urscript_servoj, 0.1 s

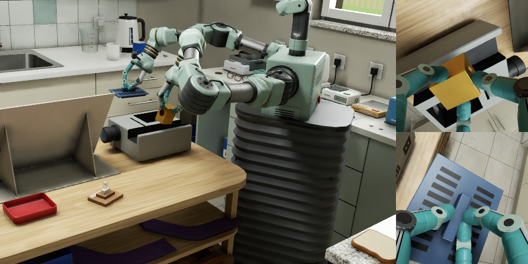R joints 105 2 -102 61 121 -61 113, 660 124 172, 35 45 -82, 79 -62 0, 7, tips 0 -18 145, 6 5 144, -5 6 143. L joints 98 69 -67 133 -138 137 78, 388 341 193, 30 10 -95, 36 91 21, 35, tips 0 21 144, 25 -12 146, -25 -12 146. Torso joints 320. Base. Camera -274 1824 703, 32 -88 -35, -93 -36 6
servoj([1.8264, 0.0421, -1.7790, 1.0705, 2.1118, -1.0693, 1.9731]) # right
rq_move(243) # right
set_thumb([0.000, -0.018, 0.145]) # right
set_index([0.006, 0.005, 0.144]) # right
set_middle([-0.005, 0.006, 0.143]) # right
servoj([1.7052, 1.1980, -1.1740, 2.3289, -2.4079, 2.3980, 1.3669]) # left
rq_move(191) # left
set_thumb([0.000, 0.021, 0.144]) # left
set_index([0.025, -0.012, 0.146]) # left
set_middle([-0.025, -0.012, 0.146]) # left
set_torso([0.320])
set_base([0.000, 0.000, 0.0000])

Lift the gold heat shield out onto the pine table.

servoj([1.8258, 0.0417, -1.7787, 1.0686, 2.1124, -1.0699, 1.9721]) # right
rq_move(219) # right
set_thumb([0.000, 0.014, 0.123]) # right
set_index([-0.008, -0.020, 0.126]) # right
set_middle([0.006, -0.017, 0.128]) # right
servoj([1.7201, 1.3318, -1.2210, 2.2368, -2.3107, 2.4721, 1.1917]) # left
rq_move(217) # left
set_index([0.015, -0.009, 0.143]) # left
set_middle([-0.015, -0.009, 0.142]) # left
set_base([0.000, 0.000, -0.0003])
